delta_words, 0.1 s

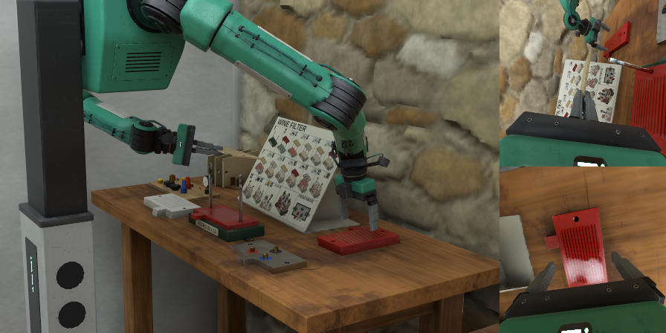R 292 568 1942, 14 99 9, 53 0 -85, 110. L -87 408 2082, 98 18 8, -17 98 -11, 3. Base. Camera 1457, 0 21 98, 100 0 0

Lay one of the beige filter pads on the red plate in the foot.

R right 0 tipaway 0 L right 1 down 12 near 22 tipaway 1 close 3 B500500500
